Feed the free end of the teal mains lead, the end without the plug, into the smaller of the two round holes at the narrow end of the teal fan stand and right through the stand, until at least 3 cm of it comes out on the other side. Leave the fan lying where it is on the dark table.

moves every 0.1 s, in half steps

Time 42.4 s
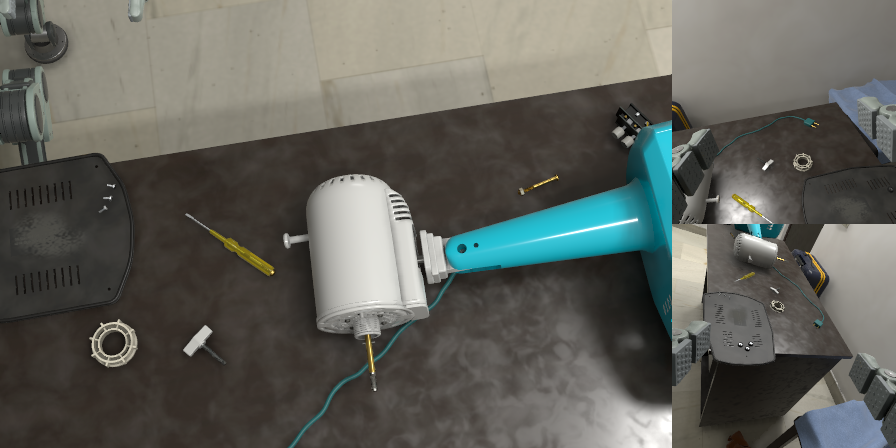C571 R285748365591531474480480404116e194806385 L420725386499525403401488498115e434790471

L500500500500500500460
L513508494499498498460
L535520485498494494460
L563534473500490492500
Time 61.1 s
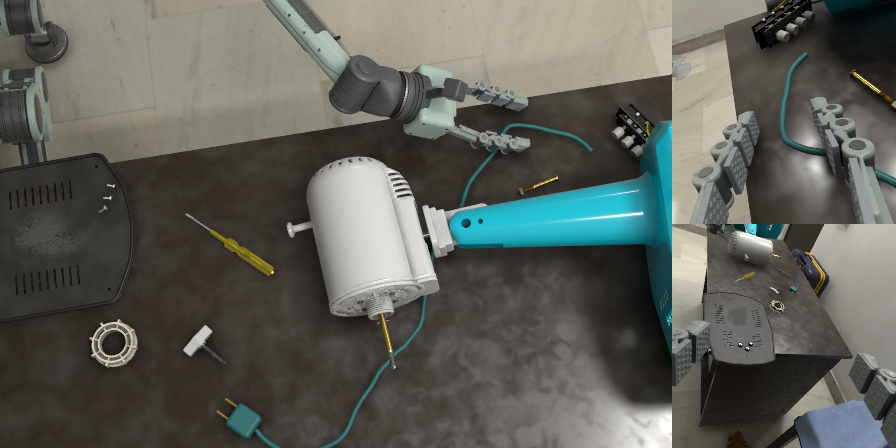C571 R285748365591531474480479404116e194806385 L545821398588547498498500400049e435786462

L498476499500508500500
L496452495500516500500
L487444485501528502500
L479456471502540506500
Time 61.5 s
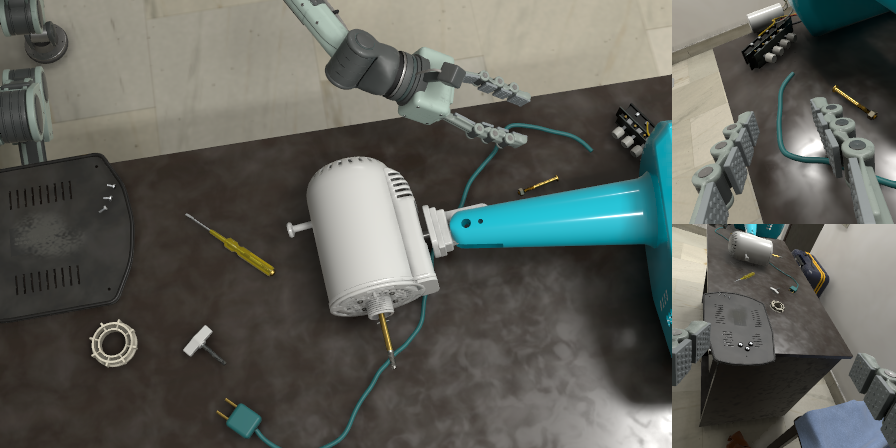C571 R285748365591531474480480404116e194806385 L543812395586548485482500402049e436778468

L473462466502546508500
L471468465502548508500
L469476467502548508500
L472480469502546508500
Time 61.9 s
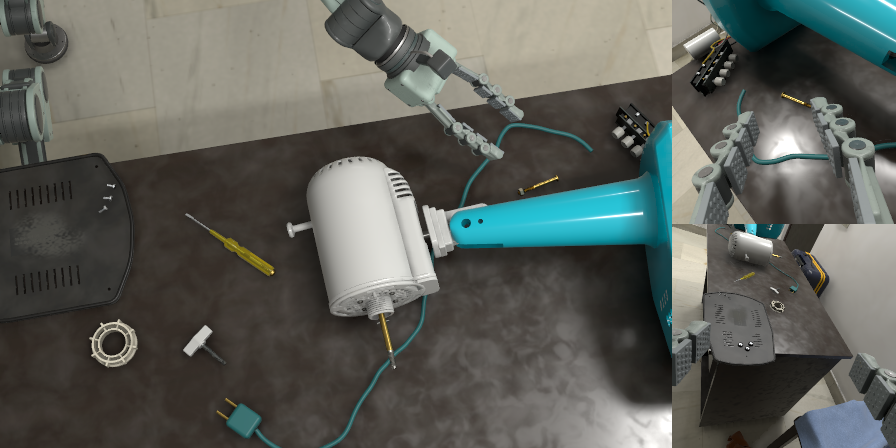C571 R285748365591531474480480404116e194806385 L537806388573553457449500414049e435762476

L473488473504546505500
L474496476503544503500
L475500478503544503500
L475502474503546503500
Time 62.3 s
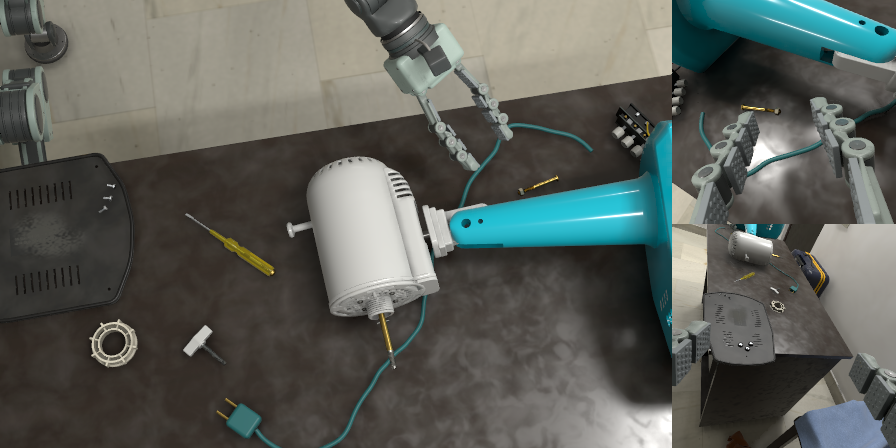C571 R285748365591531474480479404116e194806385 L532804383554556437424500435049e435761477

L480502462502542501500
L489504455502534501500
L496506457501522502500
L500508465500512500500
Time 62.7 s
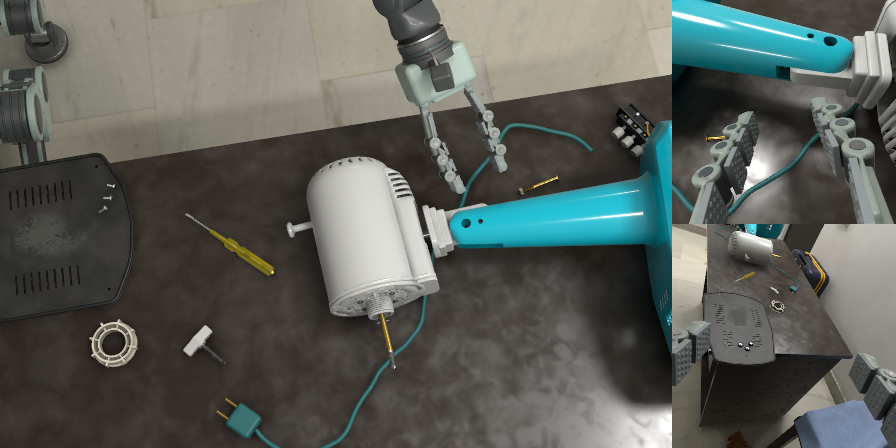C571 R285748365591531474480480404116e194806385 L530805374538557427411499454049e436775467

L502502479
L502500491500502500500
hold
hold
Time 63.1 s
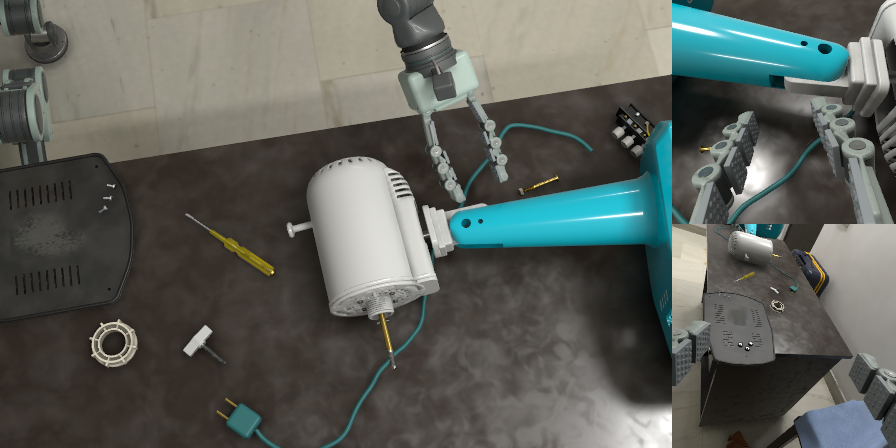C571 R285748365591531474480479404116e194806385 L530805372536557427411500455049e436778462

hold
hold
hold
L501500502
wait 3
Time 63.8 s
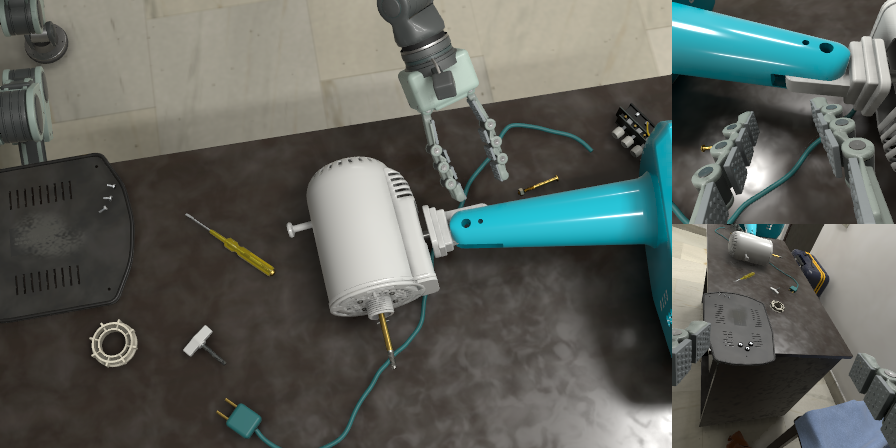C571 R285748365591531474480480404116e194806385 L530805372537557427411500455049e436778462

L501500498
L502500493
L501500489
L500500487
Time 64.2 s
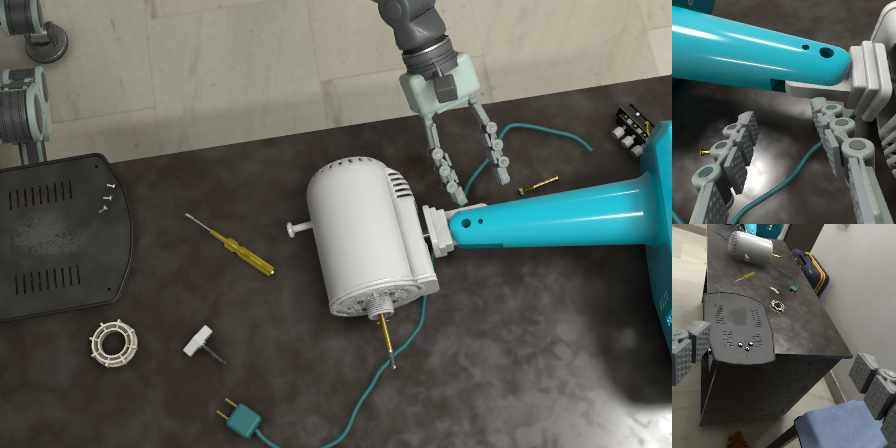C571 R285748365591531474480480404116e194806385 L530805371537557427411500455049e436779460

L501500489
L501500489
L501500489
L502500485
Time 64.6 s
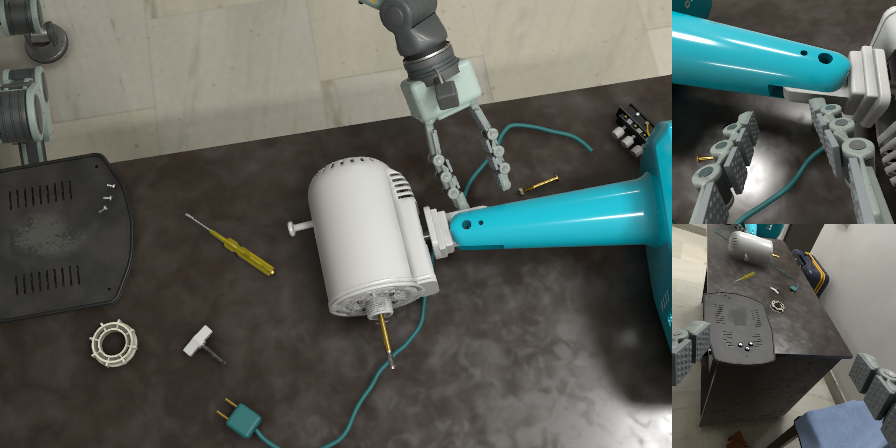C571 R285748365591531474480479404116e194806385 L531805368536558427411500455049e436779457

L500500487
L500500492
hold
hold
hold
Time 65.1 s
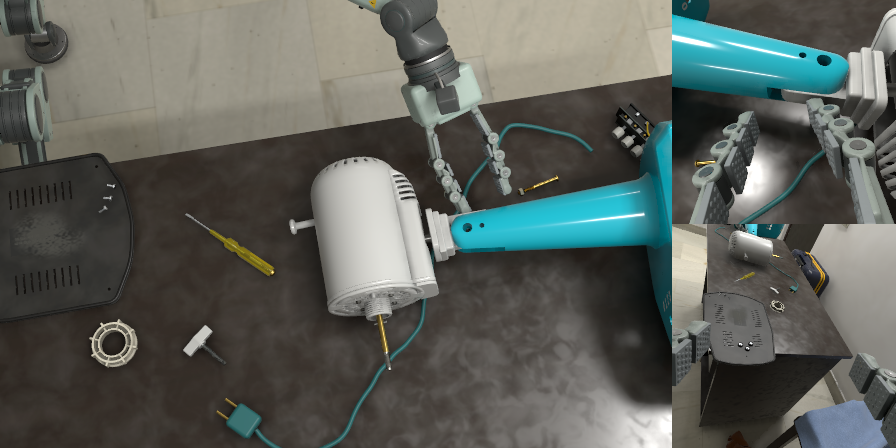C571 R285748365591531474480479404116e194806385 L531805367537558427411500455049e435779455

L500500494
L499500490
L498500488
L499500490
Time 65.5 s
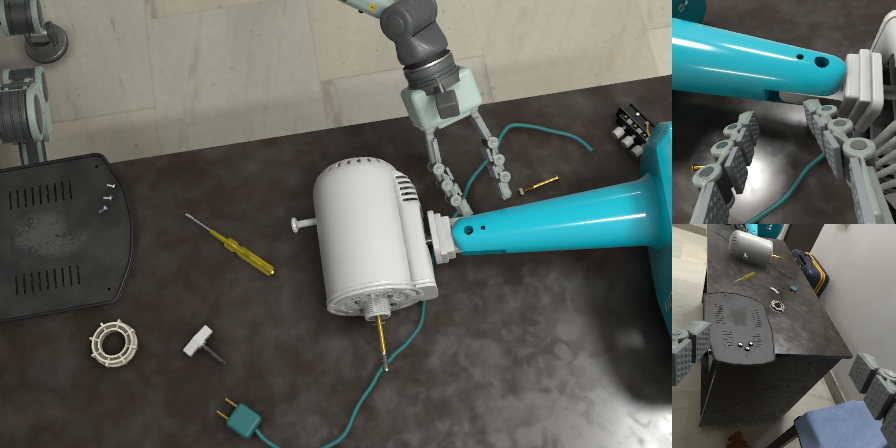C571 R285748365591531474480479404116e194806385 L531805366537557427411500455048e435780453

L500500492
hold
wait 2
L499500498
L500500494
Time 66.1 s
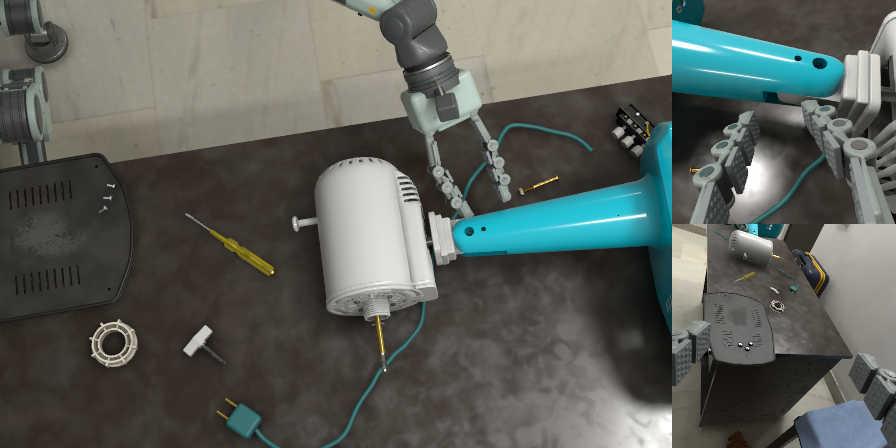C571 R285748365591531474480479404116e194806385 L531805365537557427411500455048e435780452

L501500489
L502500487
L502500491
L500500494
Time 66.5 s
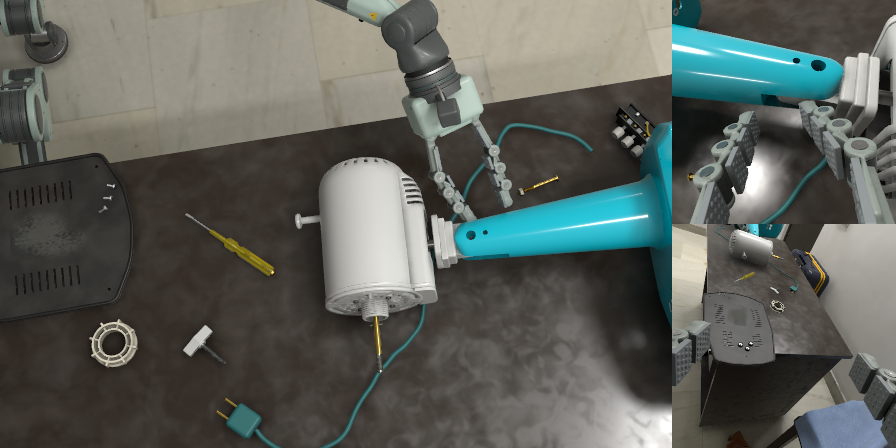C571 R285748365591531474480480404116e194806385 L531805363537557427411500455048e434779449

hold
hold
hold
L501500510
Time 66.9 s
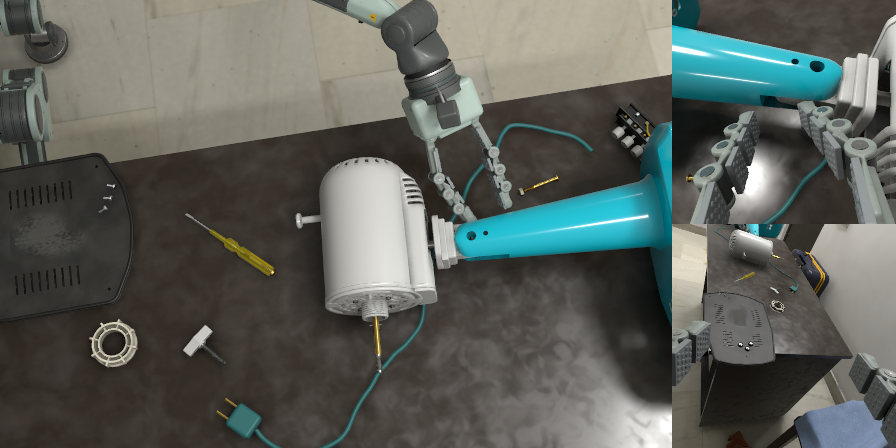C571 R285748365591531474480479404116e194806385 L531805363537557427411500455048e434779448

L502500520499498498484
L511498522498494499500
L519496515496490499500
L523496508496490499500
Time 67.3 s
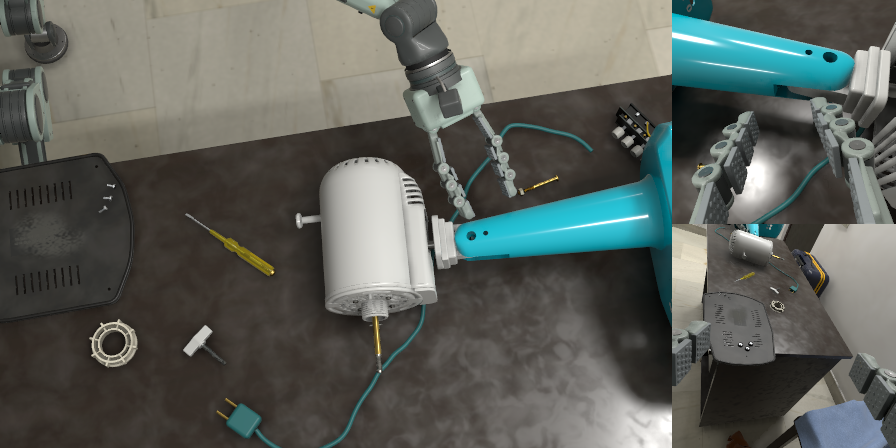C571 R285748365591531474480480404116e194806385 L533805366540556427412500452047e435780453

L525496505497490497500
L521496500
L517498495
L509500495500498500500
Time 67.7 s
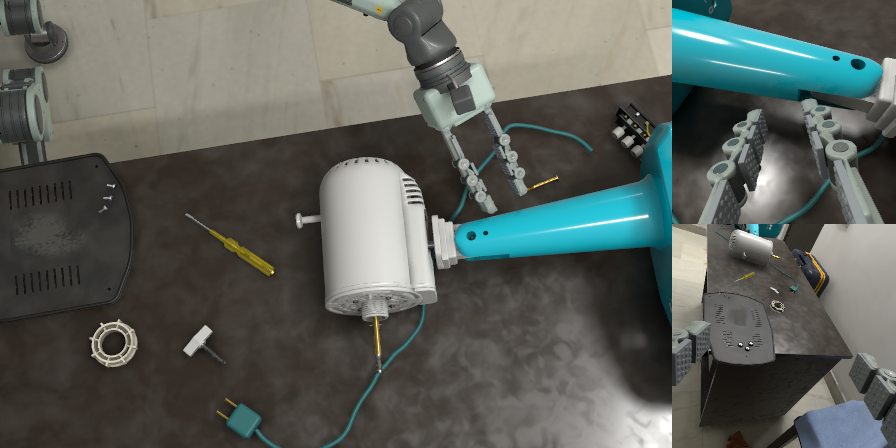C571 R285748365591531474480480404116e194806385 L538804367544554428415500448034e434778447

hold
hold
hold
hold
hold
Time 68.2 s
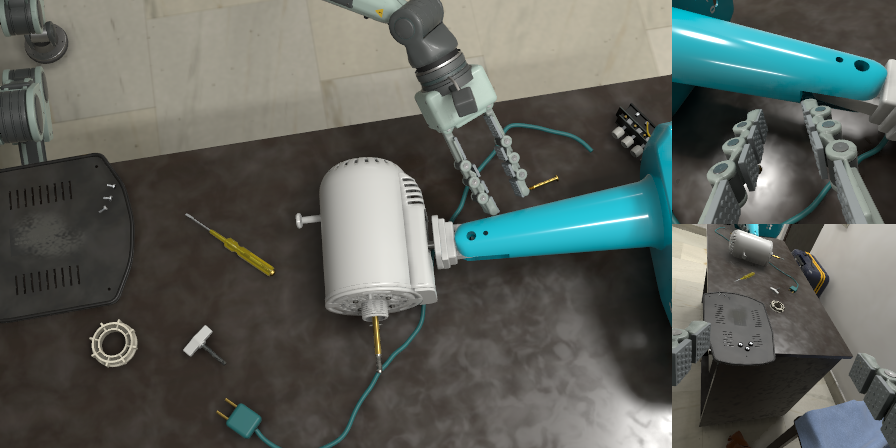C571 R285748365591531474480479404116e194806385 L538804366544554429415500447034e434778447

L501498498
L502498493
L501500489
L499502490
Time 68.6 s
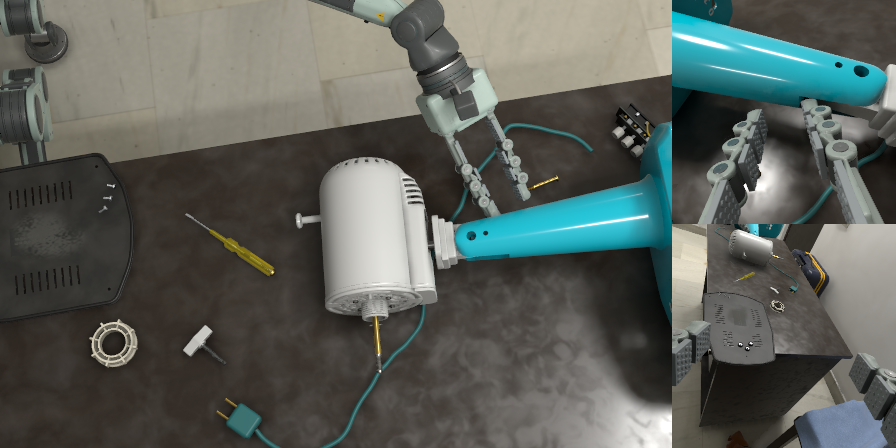C571 R285748365591531474480480404116e194806385 L538804365544554429415500447034e434777444

L503500495
L506498498
L504498499
L504500501
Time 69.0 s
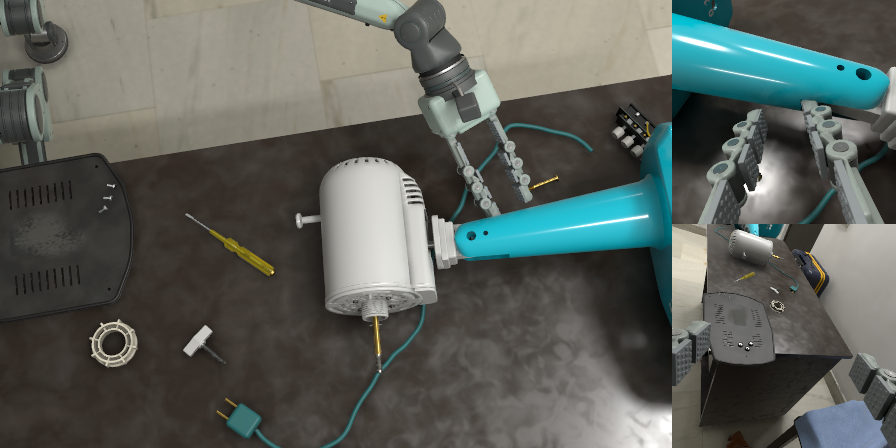C571 R285748365591531474480479404116e194806385 L539804365544554429415500447034e433775441

hold
hold
hold
L504500501
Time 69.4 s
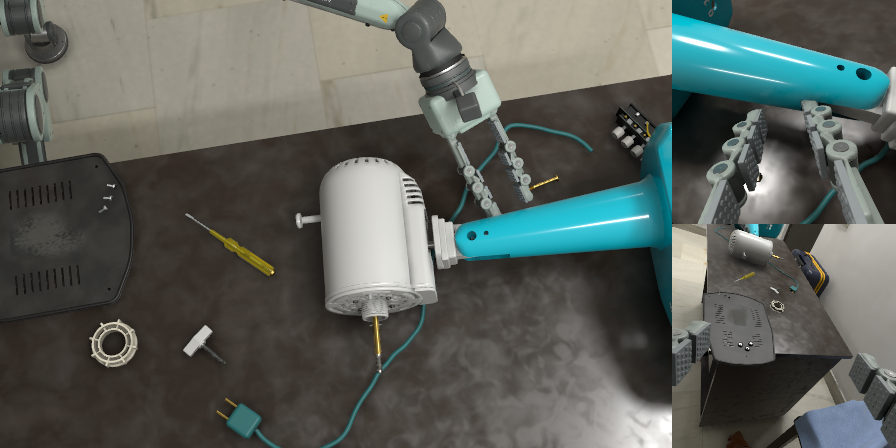C571 R285748365591531474480479404116e194806385 L539804365544554429415500448034e433774439

hold
L504500501498496501500
hold
hold
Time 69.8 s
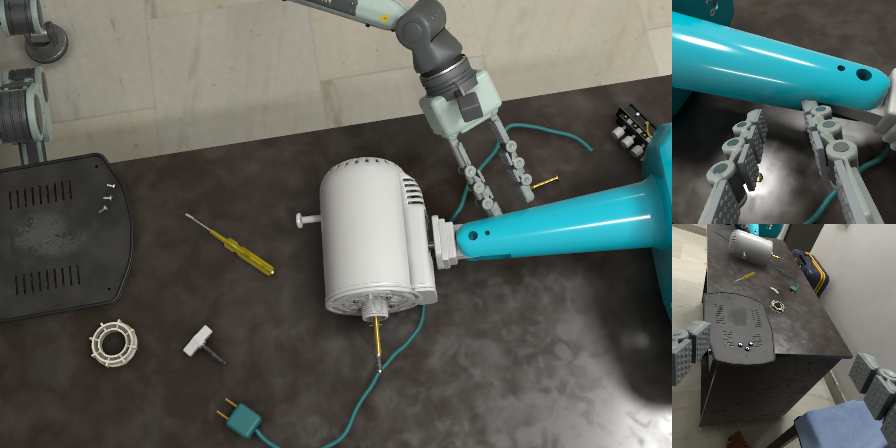C571 R285748365591531474480479404116e194806385 L539804365544554429415499447034e433774439

hold
L501500502
L495500506
L492502515
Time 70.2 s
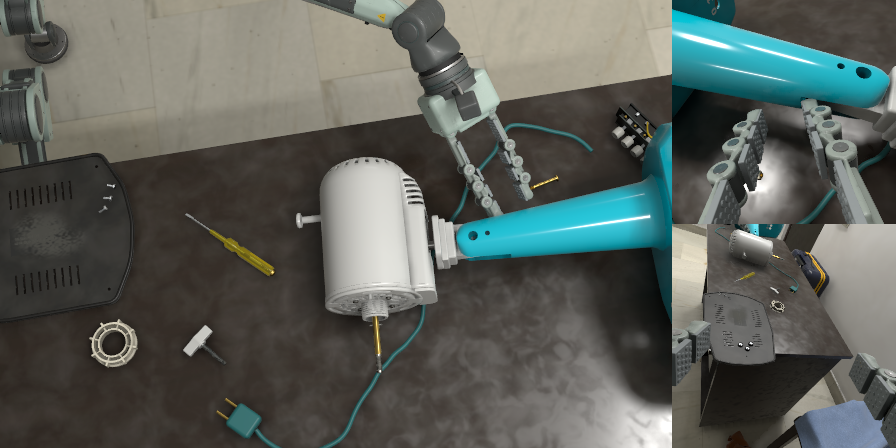C571 R285748365591531474480480404116e194806385 L539804366545554429416500446034e433777443

L487502519
L484500517
L484500511
L489502505
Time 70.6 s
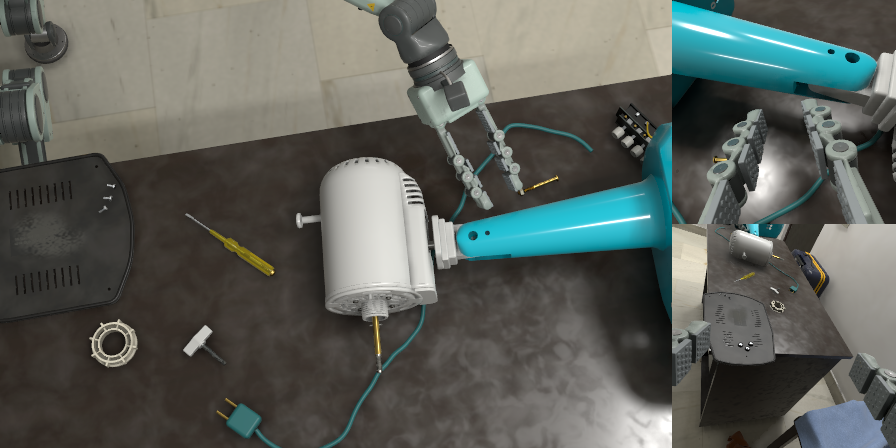C571 R285748365591531474480480404116e194806385 L536804369545554429416500446034e435780455

hold
hold
hold
hold
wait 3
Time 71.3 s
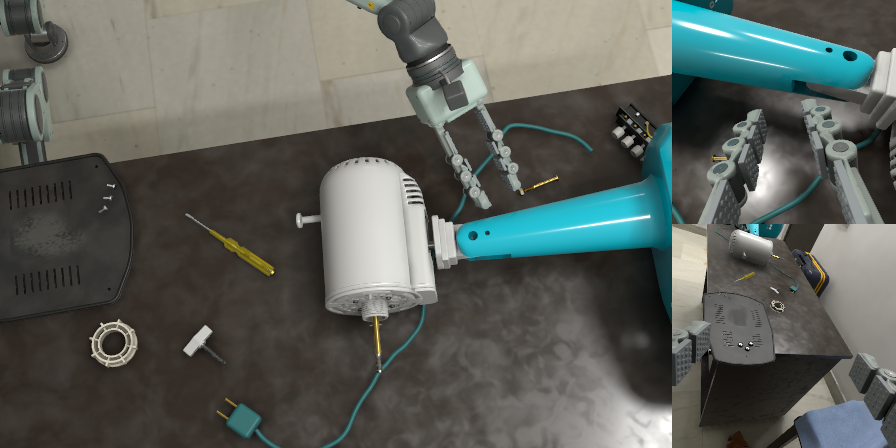C571 R285748365591531474480479404116e194806385 L535805369545554429416499446034e435780456

hold
L502500522499486498500
L505500544499472498500
L503500558500466500500
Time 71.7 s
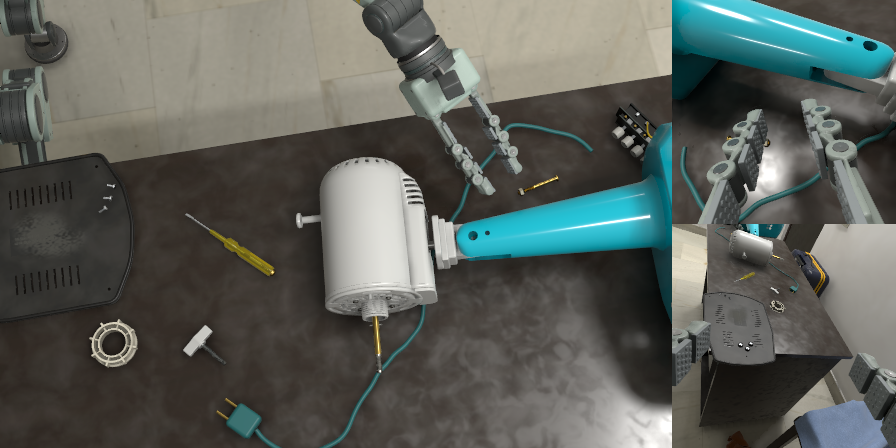C571 R285748365591531474480479404116e194806385 L536804375555553436424500435034e436777466

L503504560500462500500
L505508559498460499500
L509514550498458499500
L513520542498456499500
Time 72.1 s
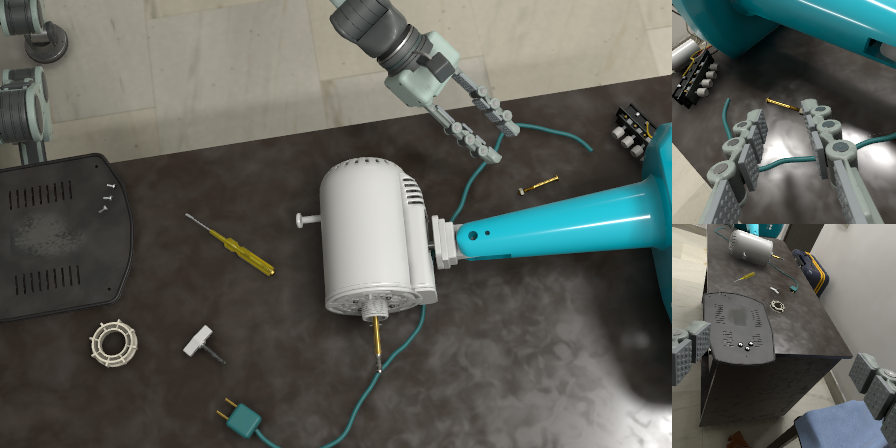C571 R285748365591531474480480404116e194806385 L537807387573552455447501415034e435764476

L516522545497452497500
L518522547497450497500
L518526539496454495500
L516532531496462495500
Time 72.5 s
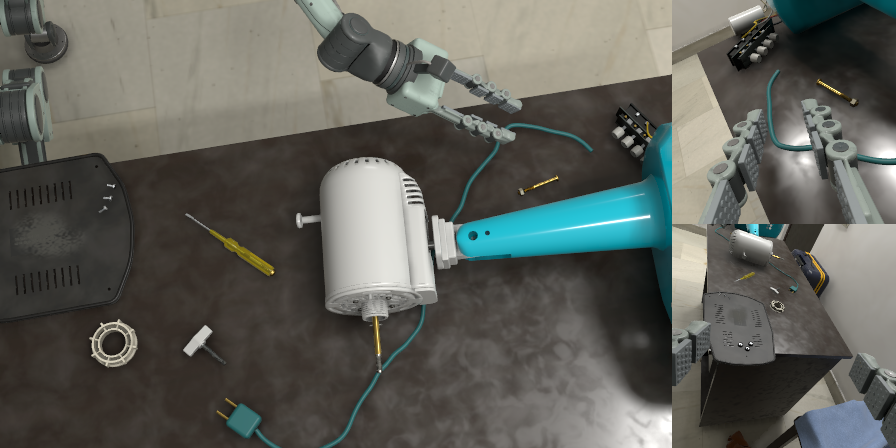C571 R285748365591531474480479404116e194806385 L541813396586548481479500402034e436769474

L511530524499472496500
L509526516499480498500
L504516507
hold
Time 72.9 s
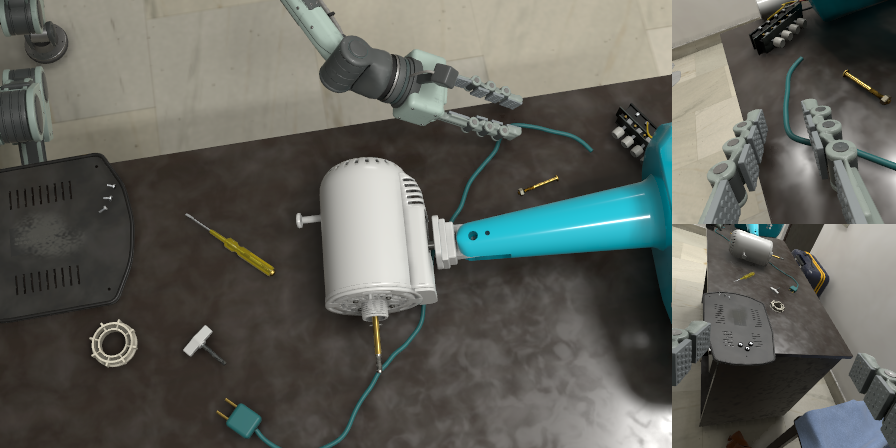C571 R285748365591531474480479404116e194806385 L542817399588547492491500400034e436775470

hold
L500502500
hold
L506506500
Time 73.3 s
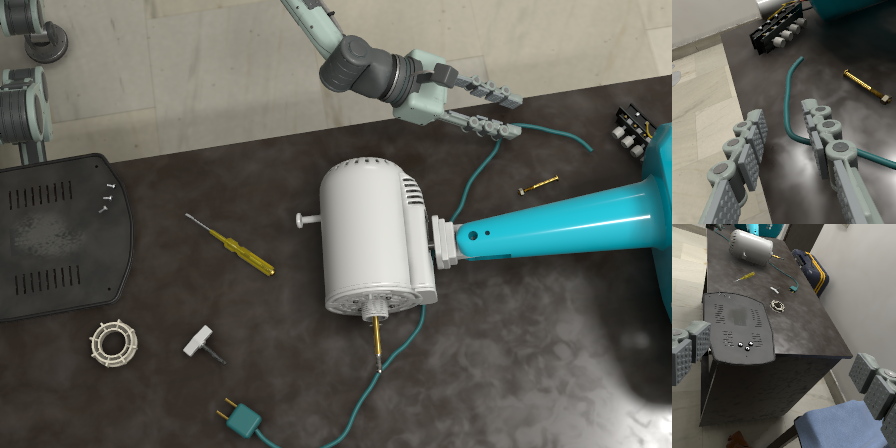C571 R285748365591531474480479404116e194806385 L542817399588547492491500400034e436775470

L513514500
L515520500
L510518499
L506516500
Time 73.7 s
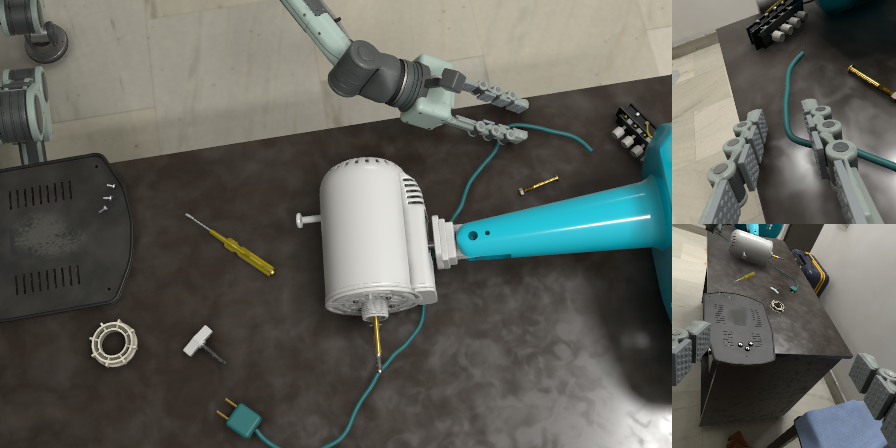C571 R285748365591531474480480404116e194806385 L545821399588547492491500400034e436779468

L504512499
hold
hold
L500510500500500500500
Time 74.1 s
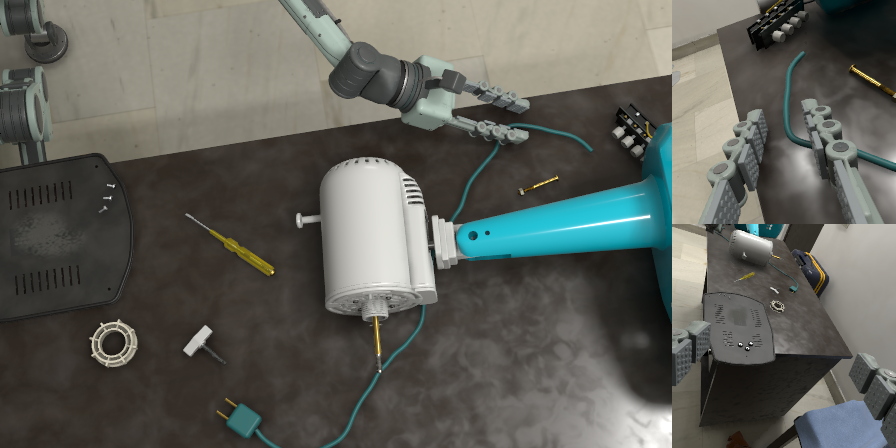C571 R284748365591531474480479404116e194806385 L545821399588547492491500400034e436780467

L500510500500500500466
hold
hold
hold
